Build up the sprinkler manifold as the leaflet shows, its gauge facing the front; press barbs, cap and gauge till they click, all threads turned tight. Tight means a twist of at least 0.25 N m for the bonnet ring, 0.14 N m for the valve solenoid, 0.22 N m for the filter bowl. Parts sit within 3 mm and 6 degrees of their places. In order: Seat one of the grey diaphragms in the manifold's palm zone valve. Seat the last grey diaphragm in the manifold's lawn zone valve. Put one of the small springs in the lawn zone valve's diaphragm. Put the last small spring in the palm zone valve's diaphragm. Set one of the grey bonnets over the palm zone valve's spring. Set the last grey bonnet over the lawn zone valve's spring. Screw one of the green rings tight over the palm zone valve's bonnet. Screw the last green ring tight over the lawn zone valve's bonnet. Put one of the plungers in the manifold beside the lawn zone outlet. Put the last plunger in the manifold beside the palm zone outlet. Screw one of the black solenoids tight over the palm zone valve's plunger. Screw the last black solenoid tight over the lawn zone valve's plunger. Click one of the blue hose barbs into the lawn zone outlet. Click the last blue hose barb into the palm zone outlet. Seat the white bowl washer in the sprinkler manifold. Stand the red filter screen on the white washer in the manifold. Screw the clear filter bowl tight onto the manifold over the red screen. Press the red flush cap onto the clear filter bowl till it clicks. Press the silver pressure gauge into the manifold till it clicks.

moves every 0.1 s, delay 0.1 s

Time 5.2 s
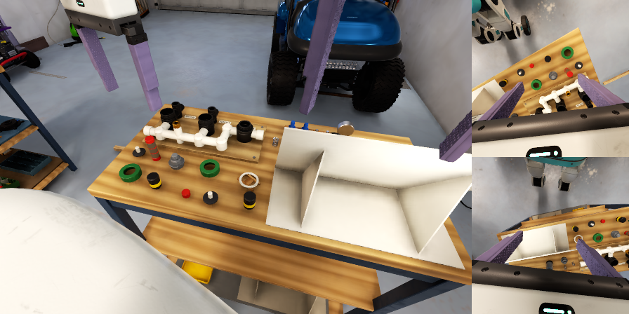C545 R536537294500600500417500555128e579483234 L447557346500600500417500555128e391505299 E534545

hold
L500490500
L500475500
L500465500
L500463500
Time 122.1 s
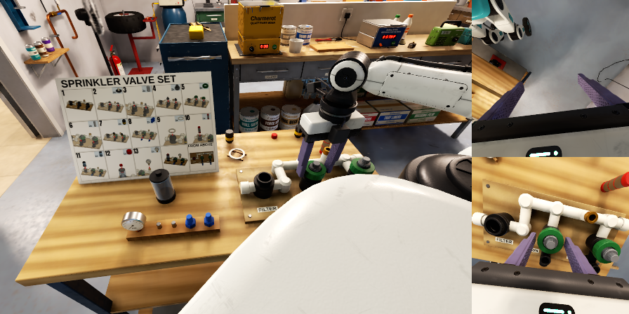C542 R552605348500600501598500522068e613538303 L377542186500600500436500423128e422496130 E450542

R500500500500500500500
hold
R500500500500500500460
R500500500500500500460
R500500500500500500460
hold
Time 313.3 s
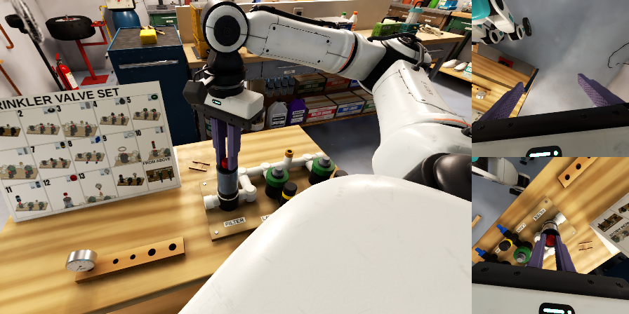C542 R495584334499600500417499556021e568535344 L377542186500600501436501423128e422496130 E450542

R500510500
R500506500
R500502500e500496499
R500499500
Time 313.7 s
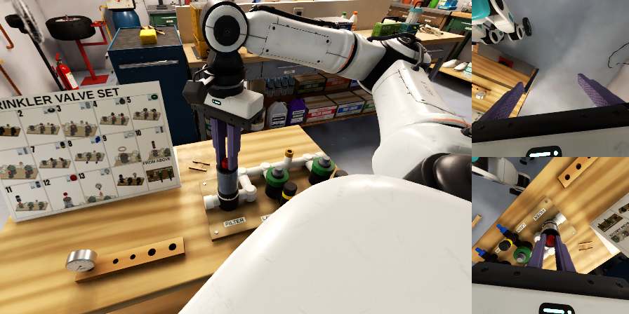C542 R495584334499600500417499556021e568535344 L377542186500600500436500423128e422496130 E450542

R500497500
R500496500
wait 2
R500496500500500500521
hold
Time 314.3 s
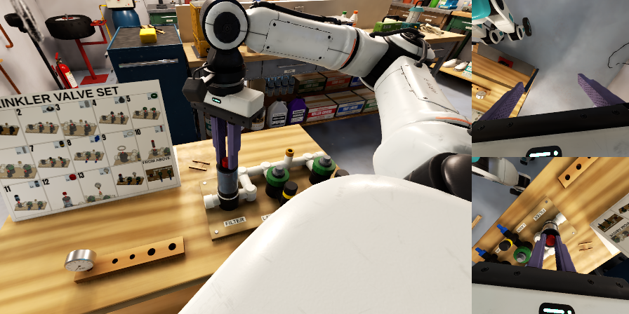C542 R495584334499600500417500556021e568533343 L377541186500600500436500423128e422496130 E450542

hold
hold
hold
hold
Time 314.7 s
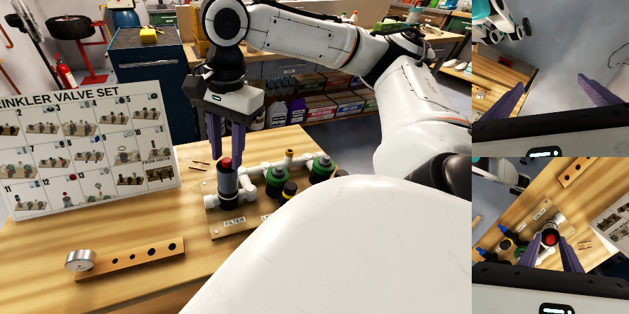C542 R495582334499600500417499556042e568533344 L377542186500600500436500423128e422496130 E450542

R500497499
R499490499
R493487495
R484489489
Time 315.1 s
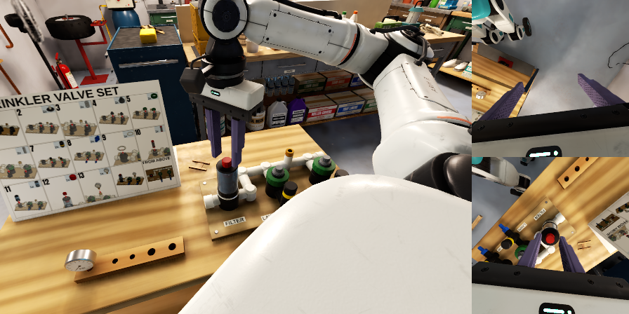C542 R494580334499600500417499556042e567532344 L377542186500600500436500423128e422496130 E450542

R474493483500490500500
R465496478500472500500
R459499475500461500500
R457502474500457500500
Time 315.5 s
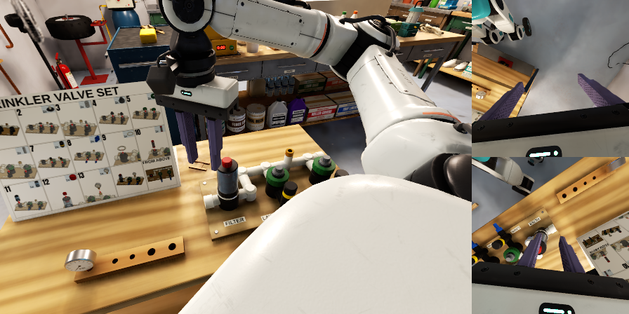C542 R482577325500600500405500531042e554529346 L377542186500600500436500423128e422496130 E450542

R457505473500457500500
R457506474500457501500
R457508474500457501500e453500493
R458511475500457501500e455501490
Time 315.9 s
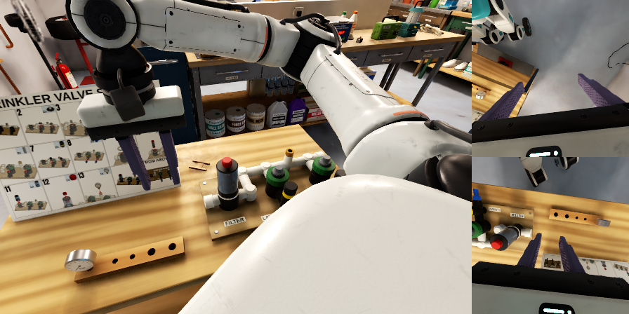C542 R460580312500600500409500458042e525529345 L377542186500600500436500423128e422496130 E450542

R458514475500457501500e455506487
R458515476500457501500e458507485
R459516477500456501500e459508482
R459519478501456501500e462508480
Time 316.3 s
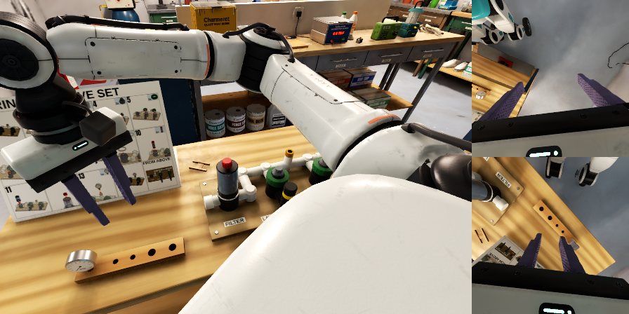C542 R442586301501600499456500410042e506532338 L377542186500600500436500423128e422496130 E450542

R461521479500458502500
R465522481500461501500
R472521485500467501500
R480519490500475502500
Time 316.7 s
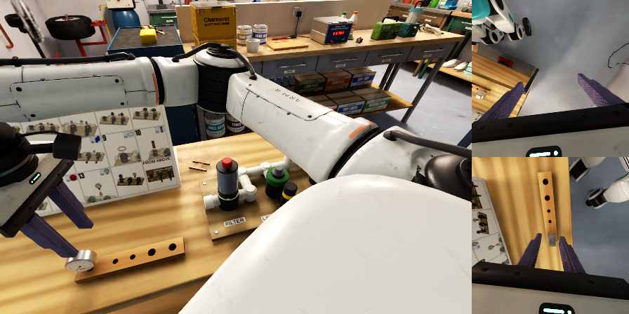C542 R428595293501600499508499400042e494535330 L377542186500600500436500423128e422496130 E450542

R489513496500484501500
R496506499
R499501500501499501500
hold
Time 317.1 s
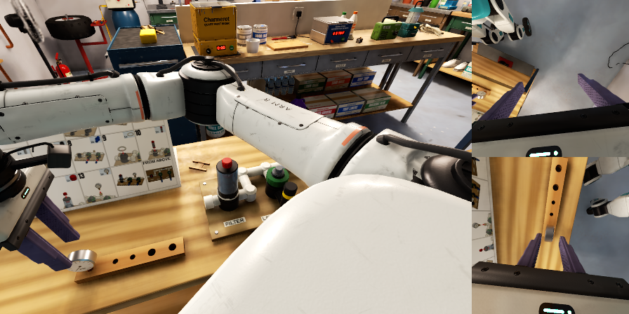C542 R423599291500600500528499404042e489538326 L377542186500600500436500423128e422496130 E450542

hold
hold
R500508501
R500517502
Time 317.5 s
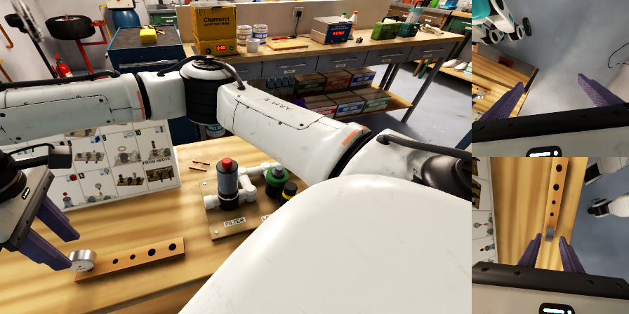C542 R423599291499600500527500404042e489538327 L377542186500600500436500423128e422496130 E450542

R500523502
R499524501
R500523501500501500500e502508501
R500519500
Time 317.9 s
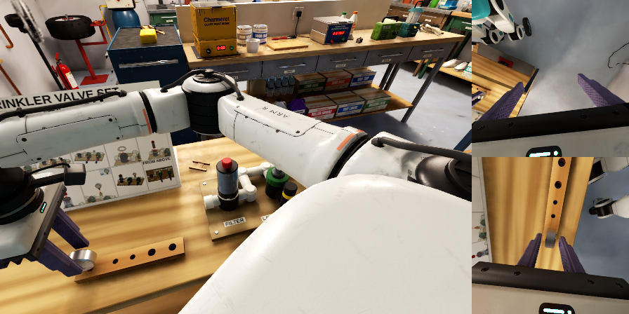C542 R423611292500600500527500404042e490544327 L377542186500600500436500423128e422496130 E450542

R500511500
hold
hold
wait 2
R500500500500500500460
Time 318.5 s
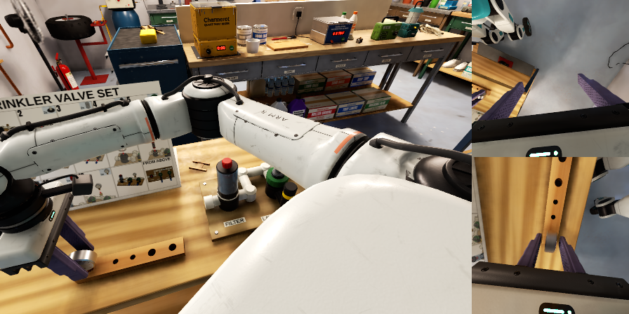C542 R423614292500600500527500404042e490545327 L377542186500600500436500423128e422496130 E450542

R500500500500500500460
R500500500500500500460
R500500500500500500467
hold
hold
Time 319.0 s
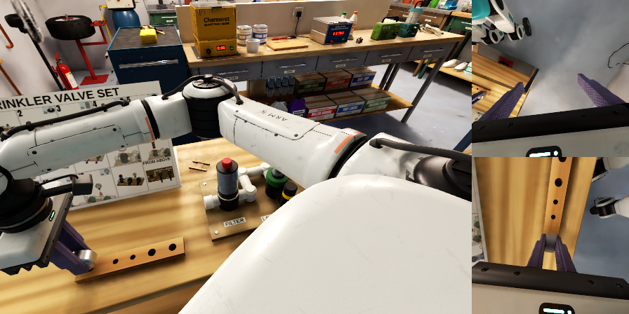C542 R423614292500600500527500404021e490545327 L377542186500600500436500423128e422496130 E450542

R500498500
R500490500
R501481501
R505482506
R511486514
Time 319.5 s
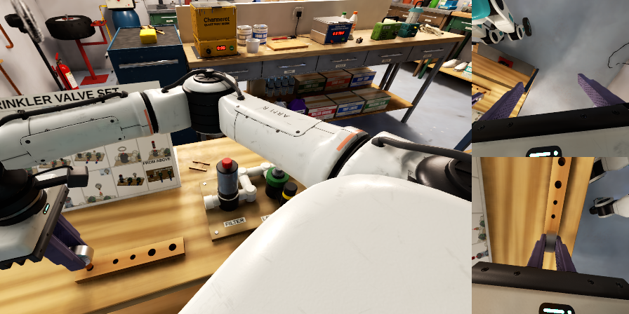C542 R424608292499600500527500404021e490543327 L377542186500600500436500423128e422496130 E450542

R519487525
R526486533
R530486537e535493524
R533486537e537492521
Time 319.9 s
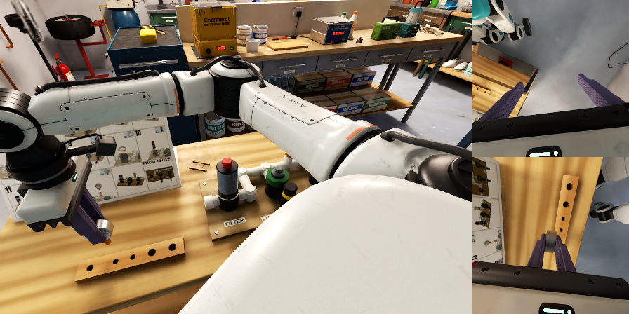C542 R433602304499600500527500404021e499541335 L377542186500600500436501423128e422496130 E450542

R534487537500499499500e539494519
R535488537e542495517
R536488536e542496514
R537488535e542497511
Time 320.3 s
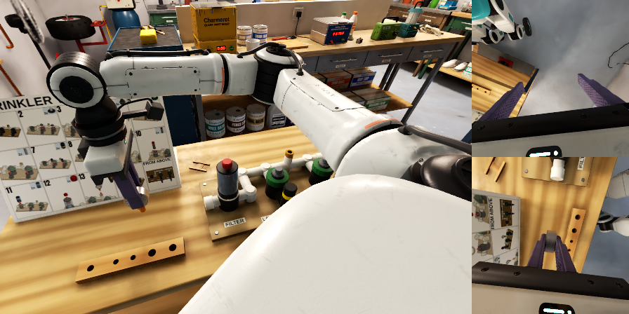C542 R448597321499600500527500404021e517538344 L377543186500600500436501423128e422496130 E450542

R538489534e541497508
R539489533e541495505
R540490532
R541490531
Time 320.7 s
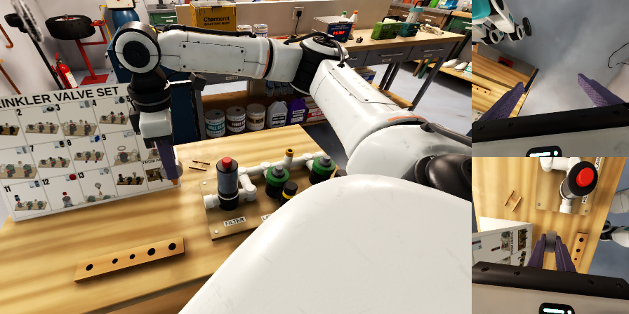C542 R465591336499600500527500404021e537535348 L377541186500600500436500423128e422495130 E450542

R542491530
R543492529500499500500
R544493527
R545494526500500499500e537498491
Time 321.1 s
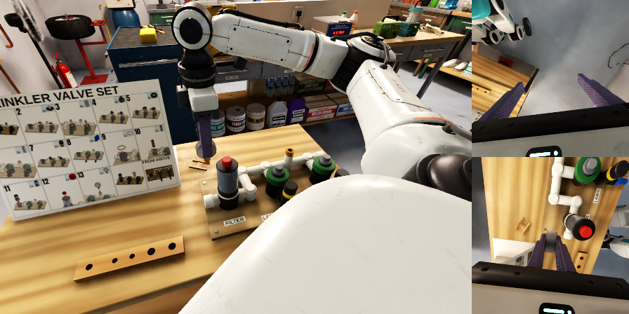C542 R484587349499600500528500404021e556536347 L377541186500600500436501423128e422496130 E450542

R546494524
R547495522
R548497520
R549498518
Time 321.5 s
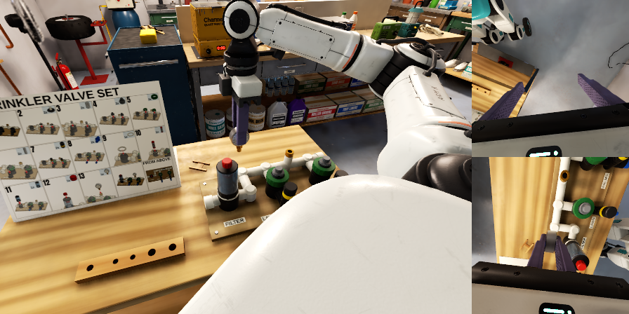C542 R505586360499600500528500404021e573537342 L377542186500600500436500423128e422496130 E450542

R550499515500499499500
R550501511
R547504507
R542506503
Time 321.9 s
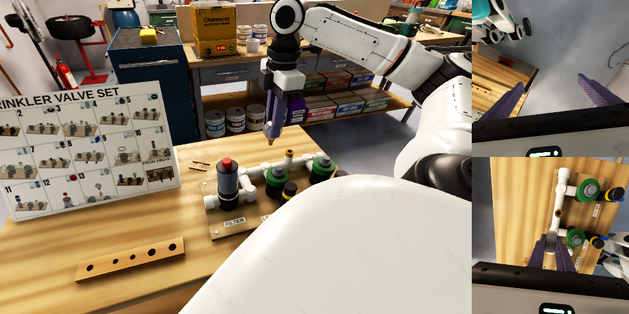C542 R527586366499600499529500404021e589538333 L377542186500600500436501423128e422496130 E450542

R532508500
R521509499
R510506499
hold
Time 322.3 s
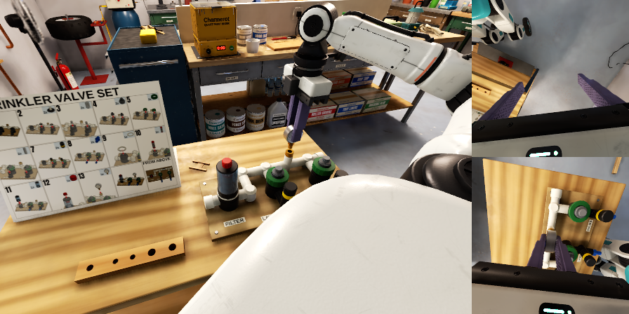C542 R539589366500600500529500404021e599539324 L377542186500600500436500423128e422496130 E450542

hold
hold
R499504500
R499508499501500501500
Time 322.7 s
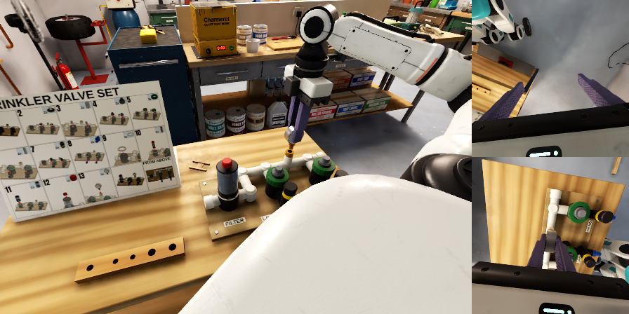C542 R539590366500600500529500404021e599539324 L377542186500600500436500423128e422496130 E450542

R499511499
R499510499
R500507500
hold
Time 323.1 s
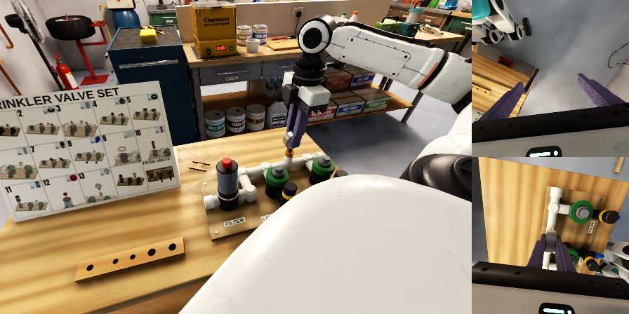C542 R539594366499600500529501404021e600539323 L377542186500600500436500423128e422496130 E450542

R500500500
hold
R500500500
R500504500
R500508500
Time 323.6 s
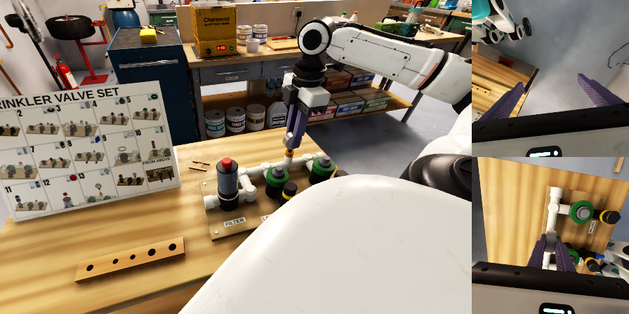C542 R539595366499600500529501404021e600539323 L377542186500600500436500423128e422496130 E450542

R500510500
R500513500e500503501
R500514500e501503500
Re502502499
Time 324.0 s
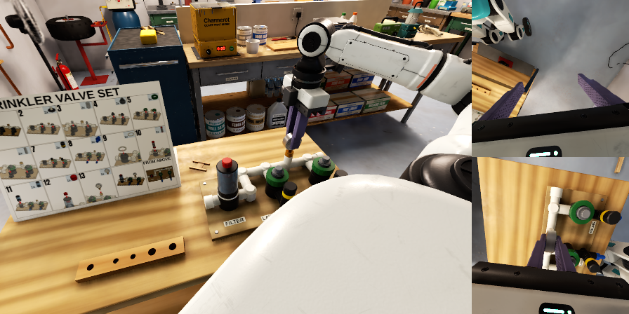C542 R539595366499600501529501404021e600539323 L377542186500600501436501423128e422496131 E450542

hold
hold
R500507500
R500501500
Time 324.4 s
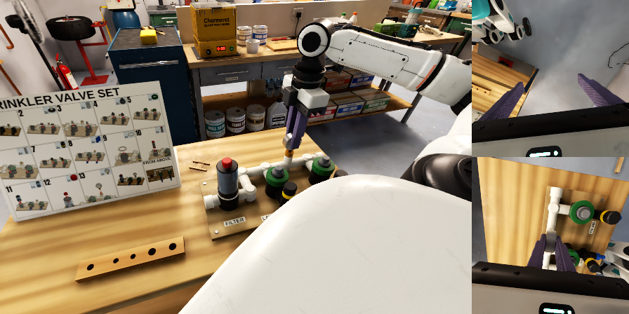C542 R539595366499600501529501404021e600539323 L377542186500600501436501423128e422496131 E450542

R499498500
R499495500
hold
hold
hold
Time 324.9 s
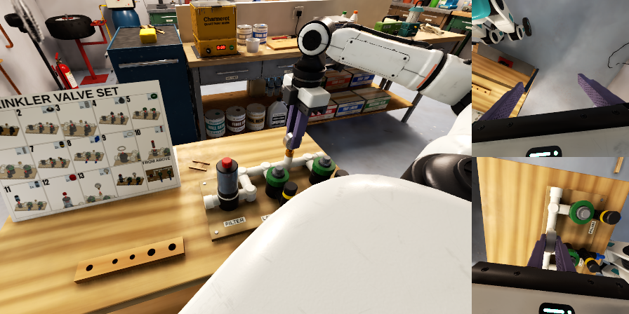C542 R539595365500600500529500404021e600539322 L377542186500600500436500423128e422496130 E450542

R499495500500500500512
hold
hold
hold
hold
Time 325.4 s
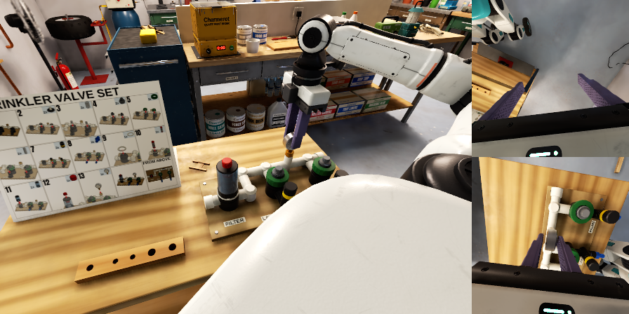C542 R539593366499600501529501404033e600539323 L377542186500600500436500423128e422496130 E450542

R501502500
R501495500
R501482500
R500477499
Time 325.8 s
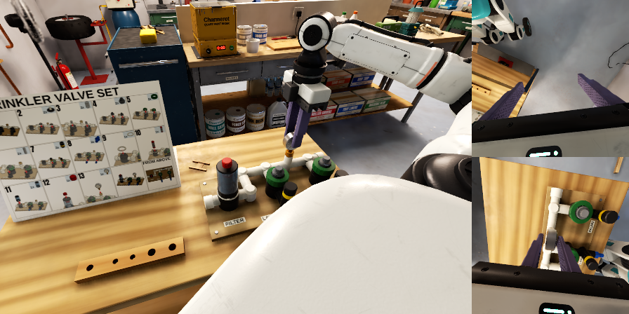C542 R539591366499600500529500404033e600539323 L377542186500600500436500423128e422496130 E450542

R500479498
R501482497
R502484495
R503484492
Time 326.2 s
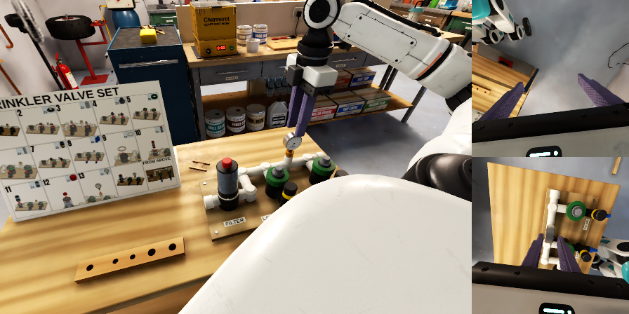C542 R539582365499600500529501404033e599539324 L377542186500600500436500423128e422496130 E450542

R503484490
R504485489
R504486487
R504486484e504498495
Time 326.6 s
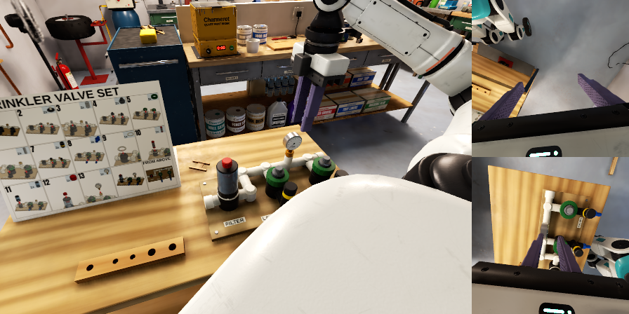C542 R541574359499600500529501404033e599539323 L377542186500600500436500423128e422496130 E450542

R505486481e507491491 Le500499500
R506486480e509487488
R507487480e508486488
R505489485e506490491
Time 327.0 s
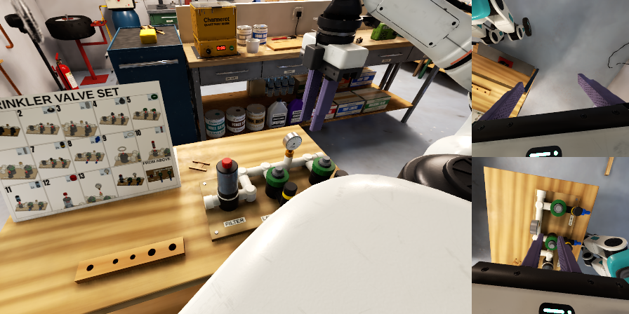C542 R544568351500600501529501404033e603534319 L377542186500600500436500423128e422496130 E450542

R502495493
hold
hold
hold
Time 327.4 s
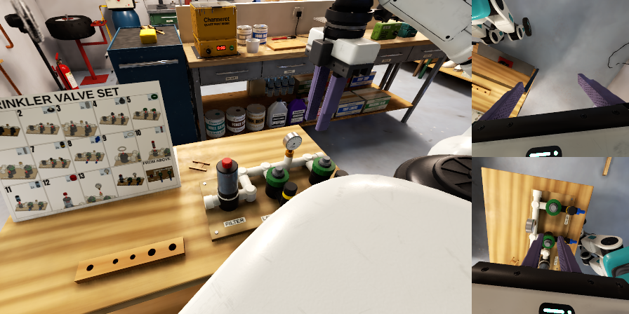C542 R544567349500600500529500404033e604533318 L377542186500600500436500423128e422496130 E450542

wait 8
R500500499
hold
R500500500
hold
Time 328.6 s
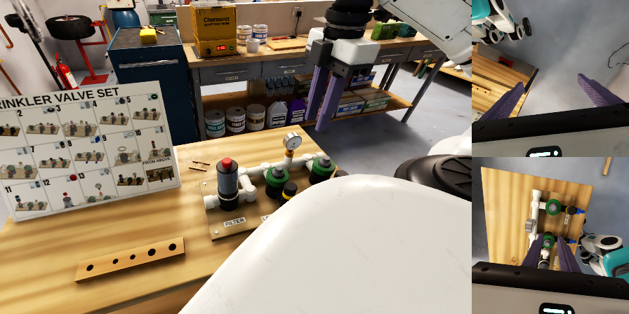C542 R544567349500600500529500404033e604533318 L377542186500600500436500423128e422496130 E450542

done
